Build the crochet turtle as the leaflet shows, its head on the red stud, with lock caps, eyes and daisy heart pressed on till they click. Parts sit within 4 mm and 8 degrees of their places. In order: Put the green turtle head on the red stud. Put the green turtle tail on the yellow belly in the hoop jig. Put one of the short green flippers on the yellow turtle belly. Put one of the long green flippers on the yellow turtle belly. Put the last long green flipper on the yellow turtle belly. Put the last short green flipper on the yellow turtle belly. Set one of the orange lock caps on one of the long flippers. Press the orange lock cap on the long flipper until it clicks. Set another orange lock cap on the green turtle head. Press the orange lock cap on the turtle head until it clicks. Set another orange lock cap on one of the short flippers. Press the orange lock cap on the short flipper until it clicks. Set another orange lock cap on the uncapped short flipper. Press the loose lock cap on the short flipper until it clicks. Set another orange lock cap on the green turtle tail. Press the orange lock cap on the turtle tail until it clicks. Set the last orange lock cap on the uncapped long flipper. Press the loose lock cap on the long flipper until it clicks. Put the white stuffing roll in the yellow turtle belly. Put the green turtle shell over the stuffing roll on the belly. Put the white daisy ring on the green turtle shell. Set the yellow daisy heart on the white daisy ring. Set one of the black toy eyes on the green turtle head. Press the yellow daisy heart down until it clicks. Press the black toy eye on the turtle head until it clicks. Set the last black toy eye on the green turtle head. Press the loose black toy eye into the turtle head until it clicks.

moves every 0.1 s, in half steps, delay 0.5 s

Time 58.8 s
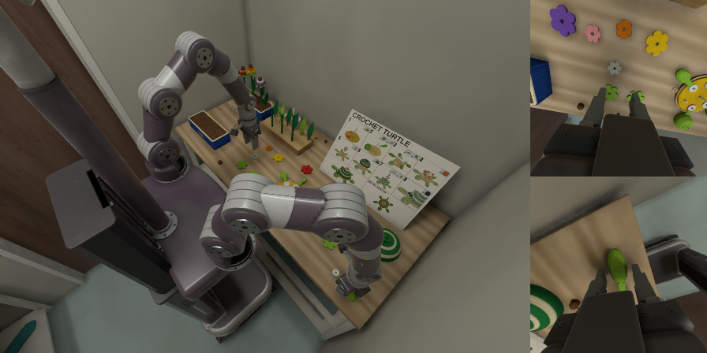C552 R559717302500600500411500454048e530595307 L477693448500600500567500426044e449576424

R498498500500500500460
R498498498500500500460
R498498498500500500490
R498498500500500500490
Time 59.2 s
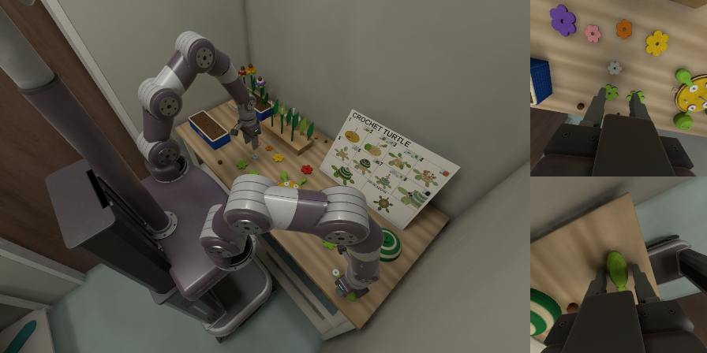C552 R559719302500600500411500454048e531597307 L477693448500600500567500426044e449576424

R498498500500500500490
hold
hold
hold
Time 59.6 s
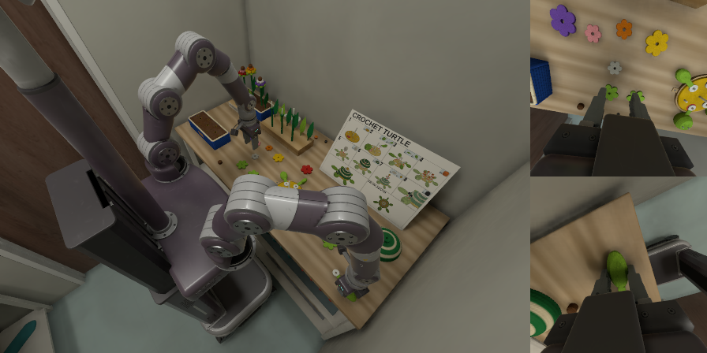C552 R559719302500600500411500454033e531598307 L477693448500600500567500426044e449576424

hold
R496484502
R493472509
R480470526500496500500
R466472547500488500500
R455474568500464500500
R446474581500436500500
R444476581502420500500e464472551
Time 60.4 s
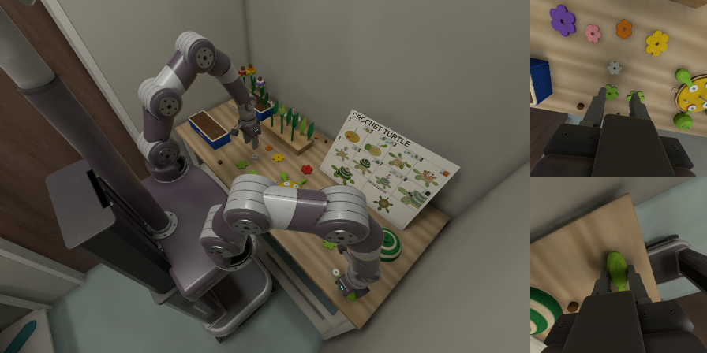C552 R558718302500600500411500454033e530597307 L477693448500600500567500426044e449576424

R446480579502416502500e466476549
R450482574500412502500e470482549
R454486570500412502500e472482544
R453488566500412502500e471488542
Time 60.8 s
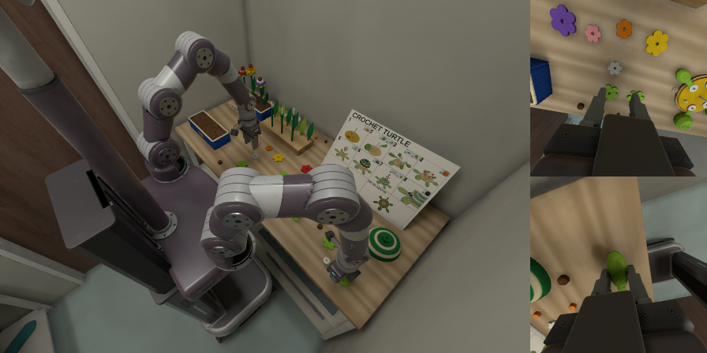C552 R551712313501600499422500438033e526590313 L477693448500600500567500426044e449576424

R455488564500412502500
R457488564502412500500
R459490562502412500500
R459490560500414502500
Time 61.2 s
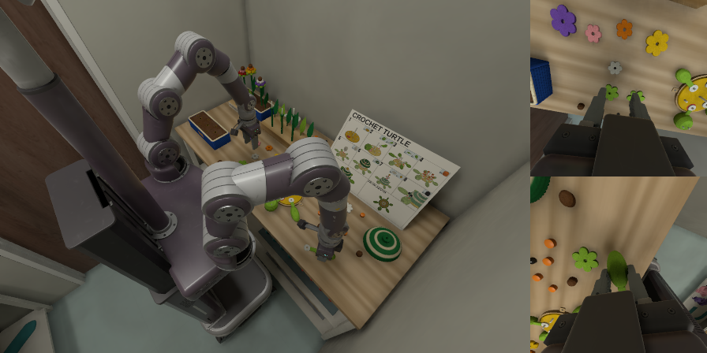C552 R540708330501600499474499404033e518584325 L477693449500600500567500426044e449576424

R459492562500414502500
R459492562500412500500
R459492560502412500500
R459492560502412502500
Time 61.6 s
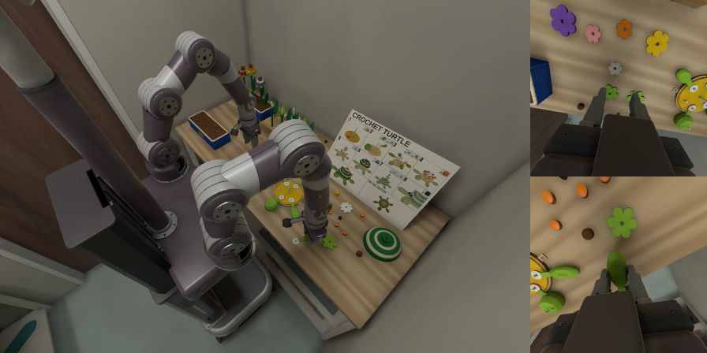C552 R531705343501600500538499407033e511582334 L477693449500600500567500426044e449576424

R457494562500412502500
R457496564500412500500
R457496564500412500500
R455498566500412502500
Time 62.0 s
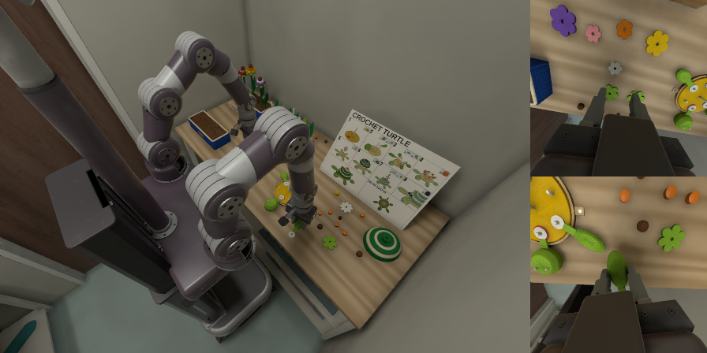C552 R522704358501600500590499456033e504580344 L477693449500600500567500426044e449576424

R451500568502412502500
R452504572502412500500
R450506576502414500500
R448512577500420502500
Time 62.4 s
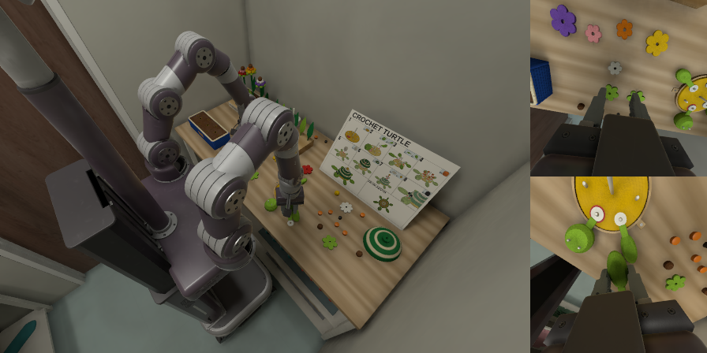C552 R513703371501600499598499519033e497580351 L477693449500600500567500426044e449576424

R450518572500430502500
R459526558502452502500
R469530543502476500500
R482528528502490500500
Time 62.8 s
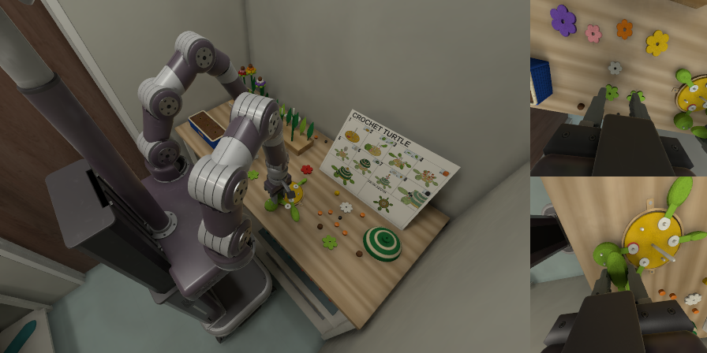C552 R503704386501600499567500575033e490582360 L476693449500600500567500426044e449576424

R491524513
R496516504
R498508502
hold
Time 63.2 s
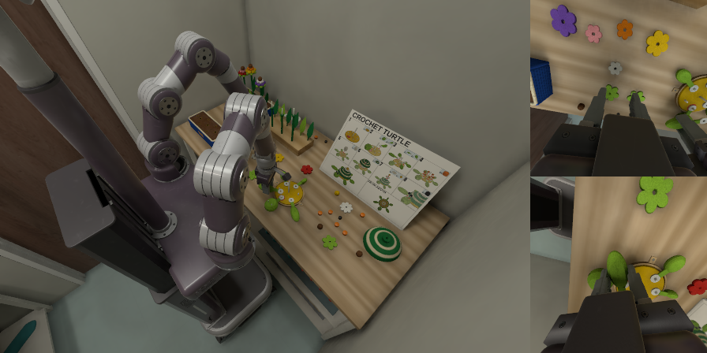C552 R494709399501600499536501593033e485589369 L476693449500600500567500426044e449576424

hold
hold
hold
hold
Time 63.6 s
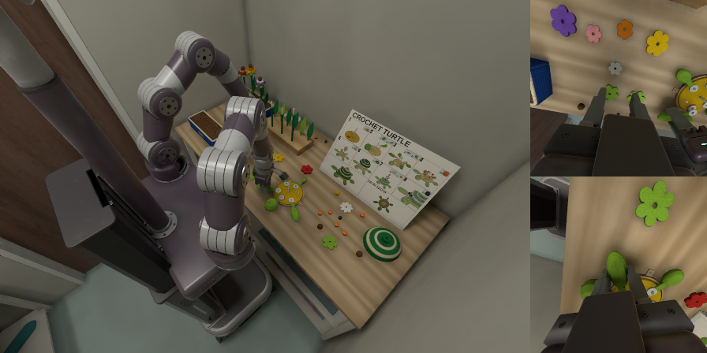C552 R493713401500600500534500594033e485592372 L476693449500600500567500426044e449576424

hold
hold
hold
hold
R502500496
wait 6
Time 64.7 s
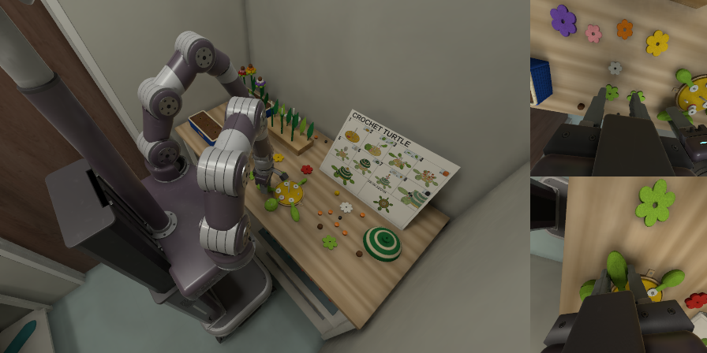C552 R493713401500600500534500594033e485592372 L476693449500600500567500426044e449576424

R501500510
R504504520
R504506524
R504506522
R503504516
R503504508
R500504502
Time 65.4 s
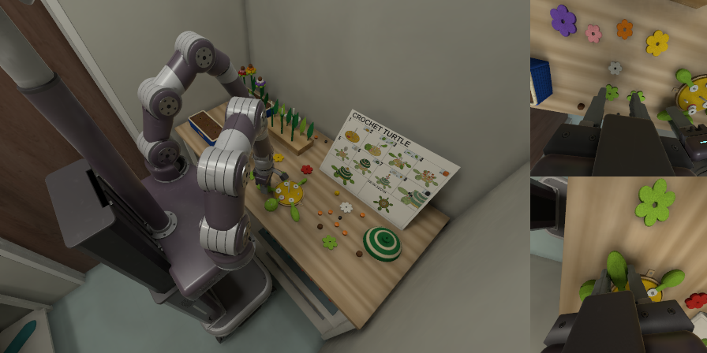C552 R493714402500600500534500594033e485594373 L476693449500600500567500426044e449576424

R500506500
R500506498
R500506498
R500504498
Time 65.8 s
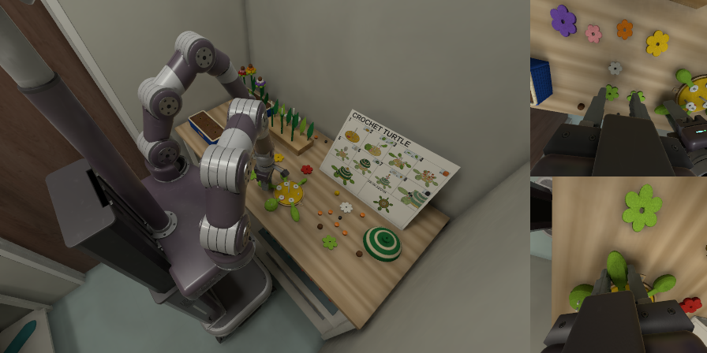C552 R494715406500600500534500594033e486596375 L476693449500600500567500426044e449576424

R500504498
hold
hold
hold
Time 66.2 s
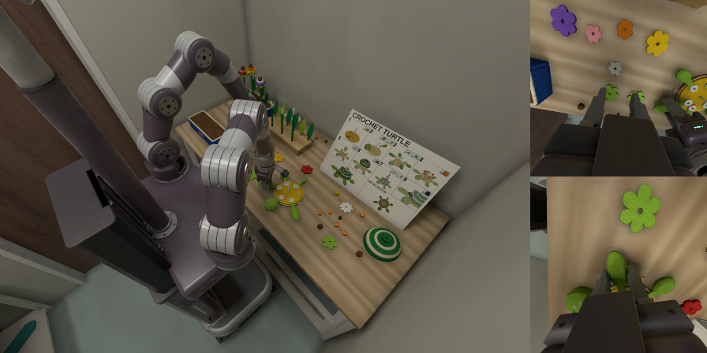C552 R494717407500600500534500594033e486597376 L476693449500600500567500426044e449576424

hold
hold
R500504498
R500508498
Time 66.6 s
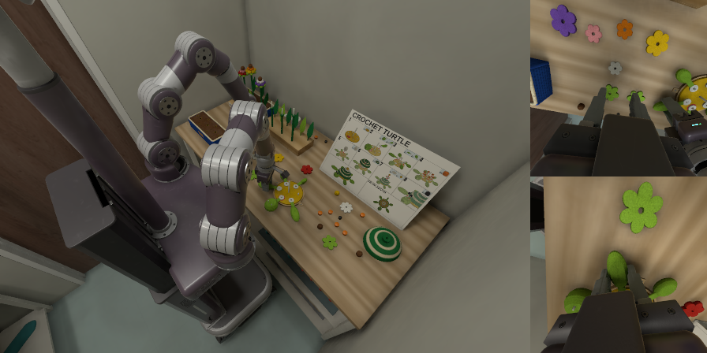C552 R494718407500600500534500594033e486598376 L476693449500600500567500426044e449576424

hold
R498502498500500500511
hold
R500498498
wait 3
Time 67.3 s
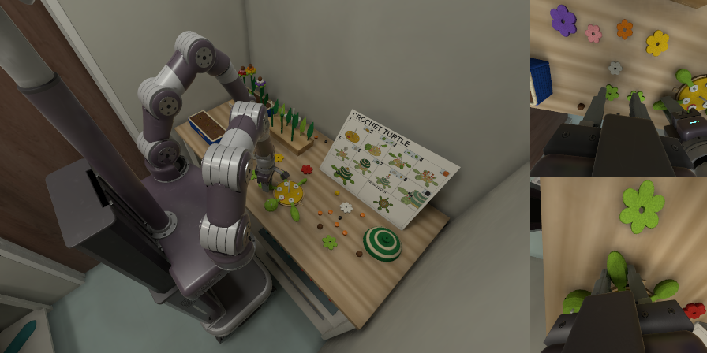C552 R494719407500600500534500594033e486599377 L476693449500600500567500426044e449576424

R498486498
R500470498500502500500
R502452496500510500500
R504438496500524500500
R507422491500548502500
R515414487500570502500
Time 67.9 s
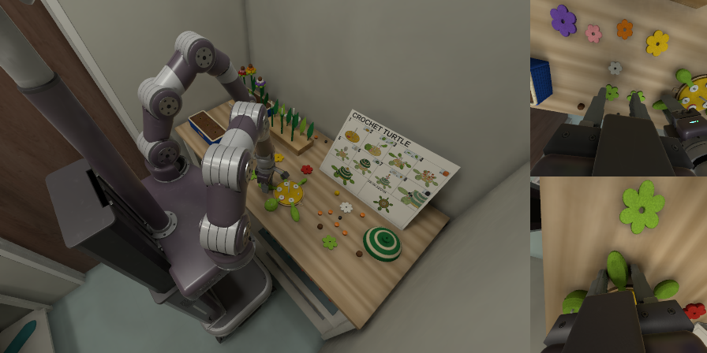C552 R494719407500600500534500594044e486599377 L476693449500600500567500426044e449576424

R525418482500582500500
R534430475500584500500
R544446470500584502500
R551462464498584502500
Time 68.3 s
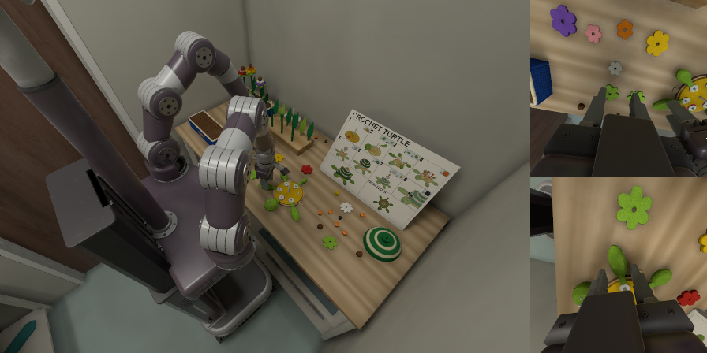C552 R495708407500600500546500589044e485588371 L476693449500600500567500426044e449576424

R559478461498584500500
R563490459498584500500
R566504454500586500500
R568514454500582500500
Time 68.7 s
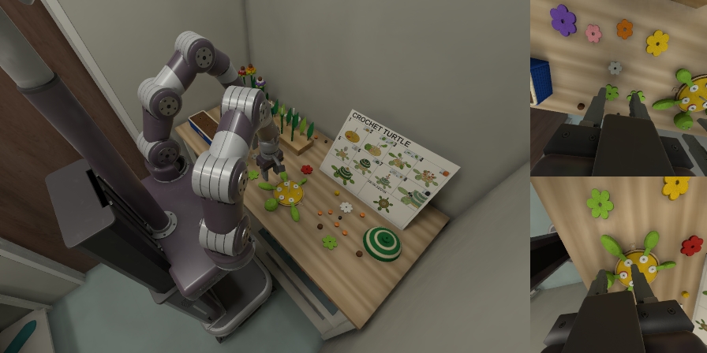C552 R500693404500600501584499554044e486579363 L476693449500600500567500426044e449576424

R563520459500570500500
R555520463500556498500
R540516473498538498500
R525512482498522498500
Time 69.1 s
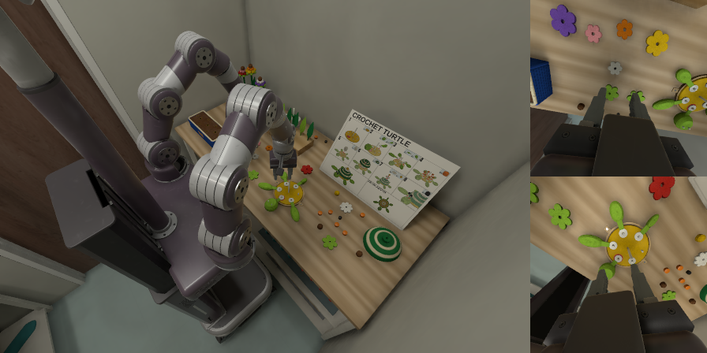C552 R512688396500600500600500494044e492576357 L476693449500600500567500426044e449576424

R511506491500510498500
hold
hold
R498498498500500500500
